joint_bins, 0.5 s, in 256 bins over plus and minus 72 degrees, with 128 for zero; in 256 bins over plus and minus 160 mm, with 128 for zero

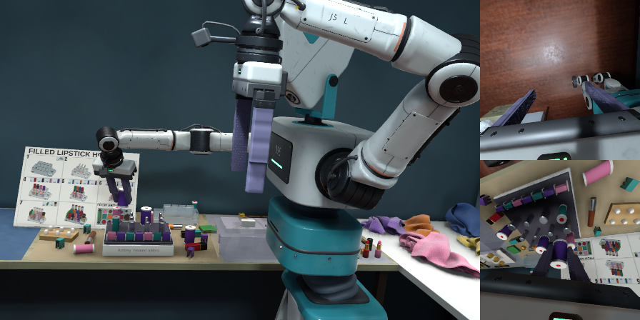R joints 80 42 -79 57 56 -107 -58, 539 -497 933, -18 -48 -86, 94 -35 0, 35. L joints 13 136 9 100 140 -101 14, 306 398 1241, 0 0 -100, 0 -100 0, 128. Torso joints 376. Base. Camera 447 1082 1390, -18 -97 -18, -98 17 9

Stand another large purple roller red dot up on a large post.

127 123 123 129 122 132 122 0 128 128 128 128 128 128 128 255 128 128 128 128
